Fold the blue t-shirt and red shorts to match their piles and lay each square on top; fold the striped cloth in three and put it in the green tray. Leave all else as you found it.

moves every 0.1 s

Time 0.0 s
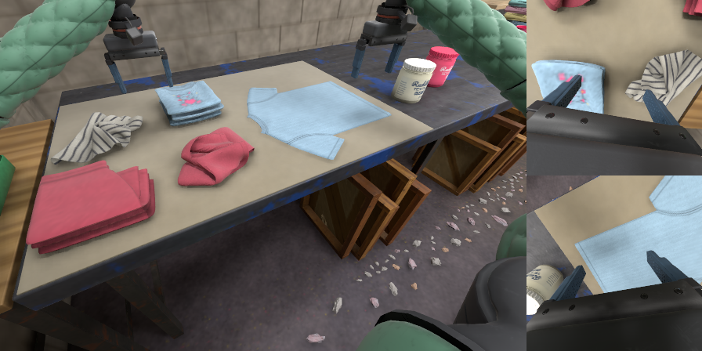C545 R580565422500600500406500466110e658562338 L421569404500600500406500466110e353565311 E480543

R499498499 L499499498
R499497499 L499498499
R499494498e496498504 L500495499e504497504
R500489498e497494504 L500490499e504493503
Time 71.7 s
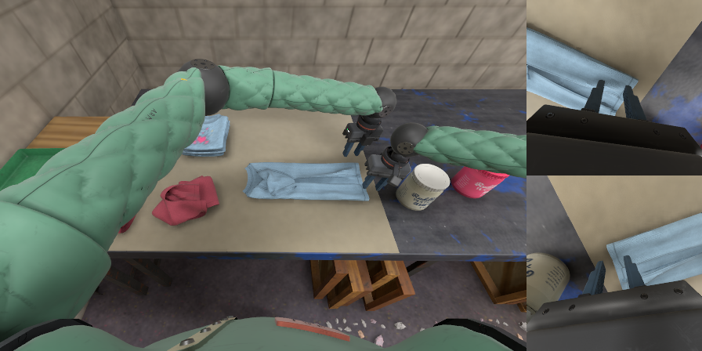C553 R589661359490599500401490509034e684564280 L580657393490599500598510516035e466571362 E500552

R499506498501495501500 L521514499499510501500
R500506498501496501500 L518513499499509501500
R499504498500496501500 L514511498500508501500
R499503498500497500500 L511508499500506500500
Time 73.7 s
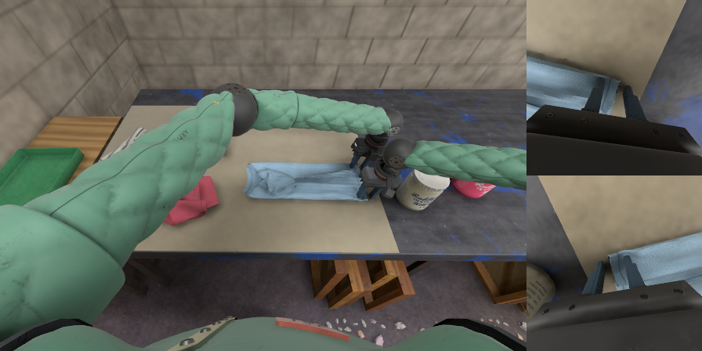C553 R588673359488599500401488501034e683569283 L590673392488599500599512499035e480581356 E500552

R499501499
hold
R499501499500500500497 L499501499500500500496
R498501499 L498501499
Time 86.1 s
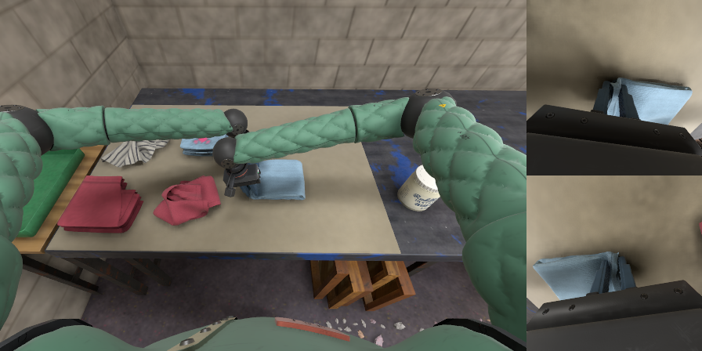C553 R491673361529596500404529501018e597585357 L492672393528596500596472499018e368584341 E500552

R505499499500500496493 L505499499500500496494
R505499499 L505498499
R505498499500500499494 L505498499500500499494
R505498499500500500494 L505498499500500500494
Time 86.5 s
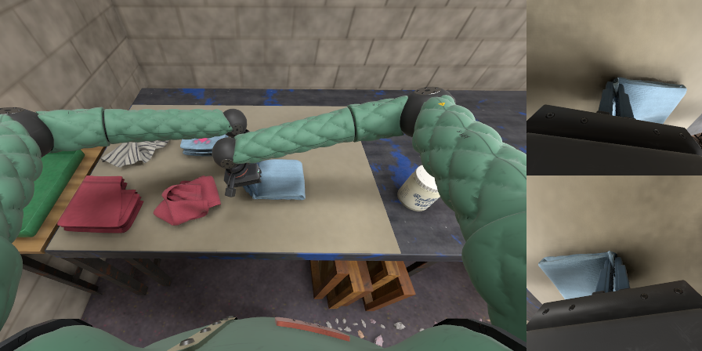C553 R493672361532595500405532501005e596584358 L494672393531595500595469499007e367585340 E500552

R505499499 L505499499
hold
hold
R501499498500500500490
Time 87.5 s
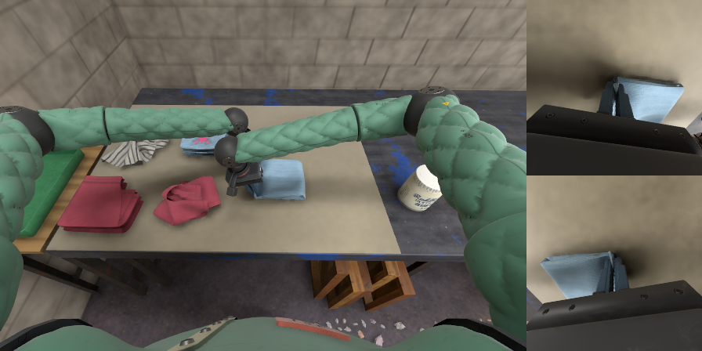C553 R494671361530595500405530501005e598583357 L494670393530595500595470499007e368584341 E500552

R503482499500500503500e508491500 L504482498500500503500
R503480499500500503500 L504481498500500503500
R503482498500500503500 L503481498501500503500
R503484499500500502500 L502483499501500503500
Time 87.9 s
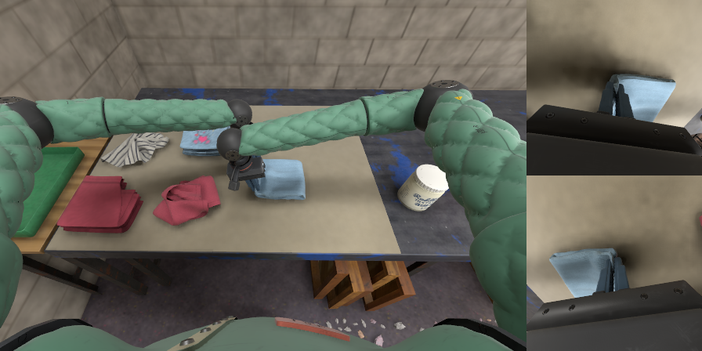C553 R494664361526597500404526501005e602579357 L496663393526596500596474499007e369580343 E500552

R502487499500500502500 L502487499500500502500e507493506
R501492499 L502492499
hold
hold
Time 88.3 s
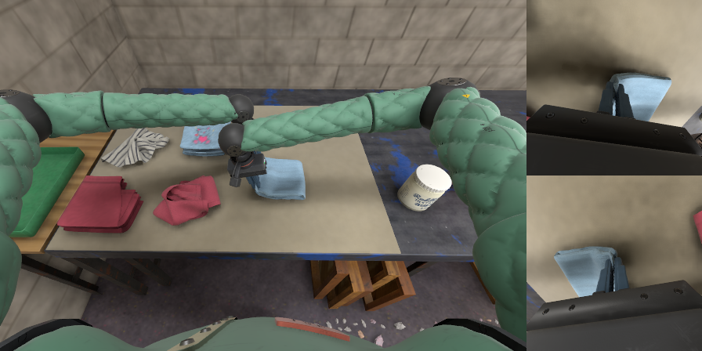C553 R495660361525597500403525501005e604578356 L496660393525597500597475499007e370577344 E500552

hold
hold
R503495499 L502495499500500501500
R504491499500500501500 L504491499500500502500
R505489499500500502500 L506489499
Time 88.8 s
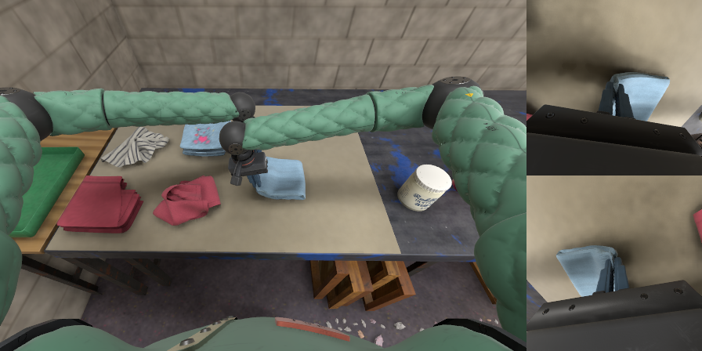C553 R496658361524597500403524501005e605577356 L497658393523597500597477499007e371576344 E500552

R506489498500500502500 L506489498500500502500
R506488498500500502500 L506488498500500502500
R506487499500500502500 L507486499500500502500
R507486500500500502500 L507486499500500502500
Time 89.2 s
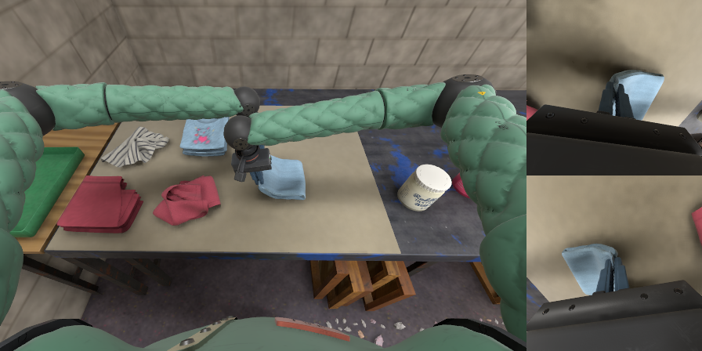C553 R498654361521598500402521501005e609575355 L499654393521598500598479499007e372574346 E500552

R508485499500500502500 L507486499500500503500
R508485498500500502500e511492497 L508485499
R509485499500500502500 L509484499500500503500
R510484499500500503500 L510484499
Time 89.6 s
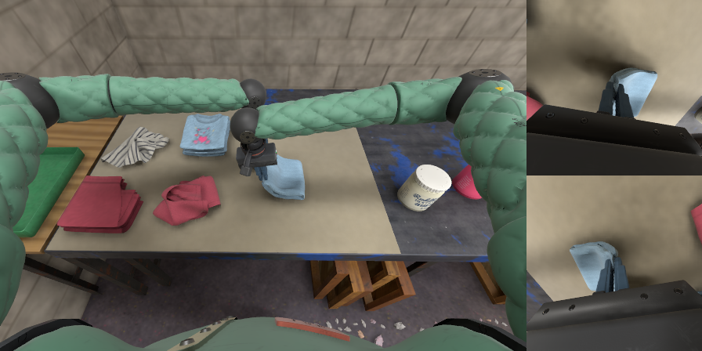C553 R501648361518598500402518501005e614572354 L502648393517598500598483499007e376571348 E500552

R511484498500500503500 L511484499501500503500
R511483499500500503500 L511484499500500503500
R511483499500500502500 L512482499500500503500e517489510
R513483499500500503500 L513482499500500503500
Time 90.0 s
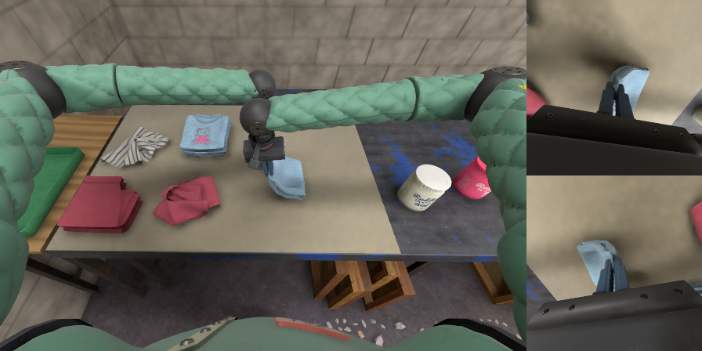C553 R505642361514599500401514501004e621569351 L506642393514599500599486499007e380566351 E500552

R514483499500500503500 L515482499500500503500
R516483498500500503500 L518484498500500503500
R517483498500500503500 L519483498500500503500
R517484499500500503500 L518483498500500503500
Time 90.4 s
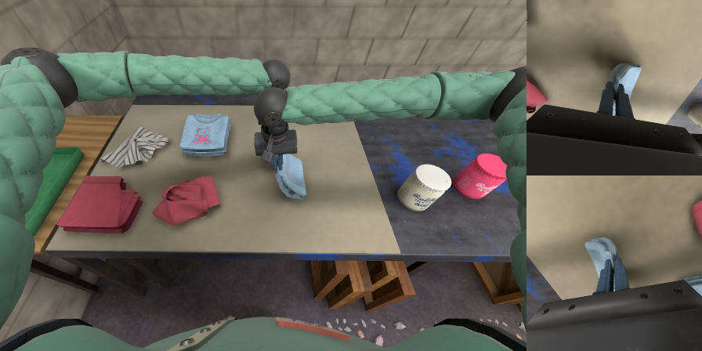C553 R511636361510599500401510501004e629566346 L512636393510599500599490499007e388562355 E500552

R517482499500500503500e521491488 L518482499500500503500
R517481499499500503500 L516481499501500503500
R516480499499499503500 L512480499501499503500
R514478499500497502500 L510477499500497503500
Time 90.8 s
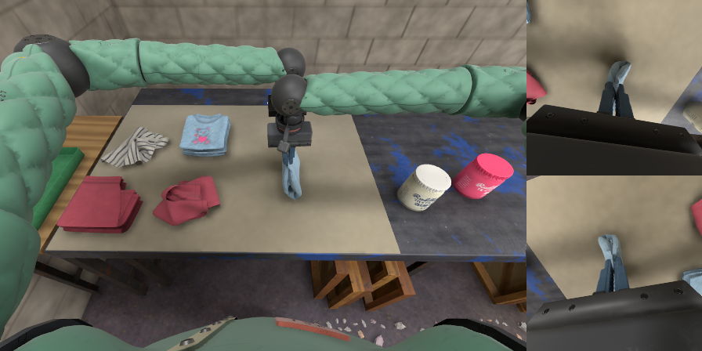C553 R519628361505600500400505499004e638562341 L519628393505600500600495500007e395557358 E500552

R513475499500495502500 L508474500500495503500
R512473500500494502500 L506473500500493502500
R513472500500493502500 L505472500500493502500e514486505
R512475500500493502500 L504475500500493502500
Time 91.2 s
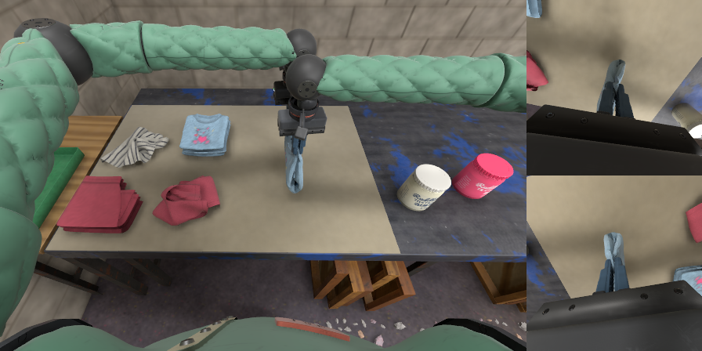C553 R525618361502600500400502491004e645557336 L522617393502600500600498509006e399551360 E500552

R512479501499492502500 L502478500500492502500
R510485502499490502500 L499485499500490502500
R509488503500488501500e508495493 L497488499500488501500
R508491502500487500500e506494495 L495491499500488500500
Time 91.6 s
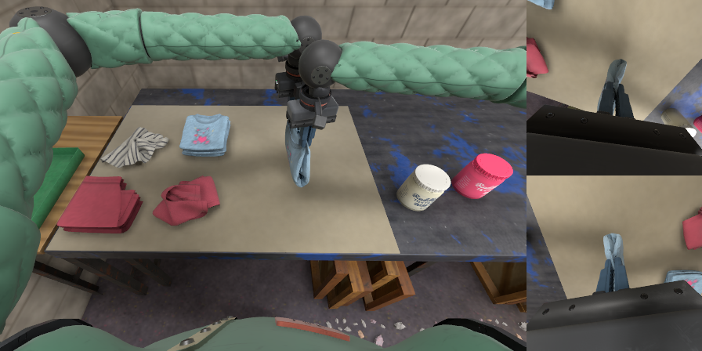C553 R529613362500600500403500476004e650555332 L522612393500600500597500524006e400547361 E500552

R508492502500487500500 L493492499500487500500
R507494503500487500500 L492494498500487500500
R507493504500486500500 L492493498500486500500e497497499
R507495504500486499500 L492495498500487500500
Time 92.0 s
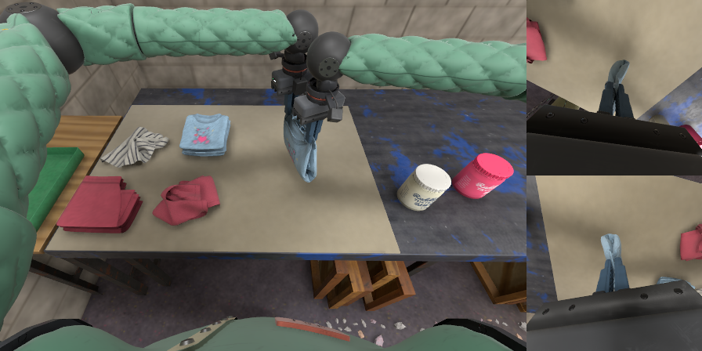C553 R533610364500600500409500458004e653552329 L520610393500600500591500542006e398545360 E500552

R508496504501487499500 L492495498500487500500
R507496505501487500500 L494496497500486500500
R507497505500486500500 L495497497500486500500
R507498505500487500500 L495498497500487500500
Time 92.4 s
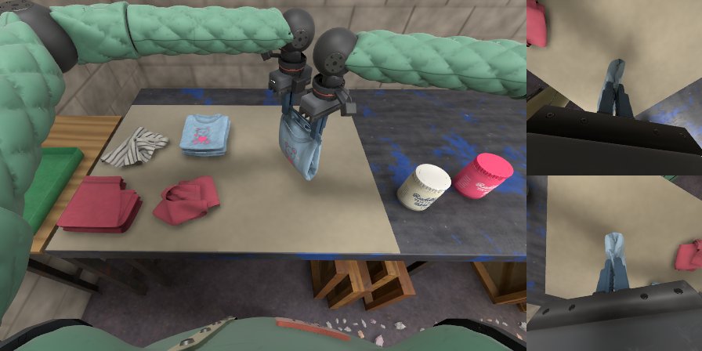C553 R536609366500600500417500443004e655551327 L518609393500600500582500557006e396544359 E500552

R507498505500487500500 L494498497500487500500
R506497506500487500500 L495497497500487500500
R506497507500487499500 L496497497500487500500
R506498507500487499500 L496498496500488500500
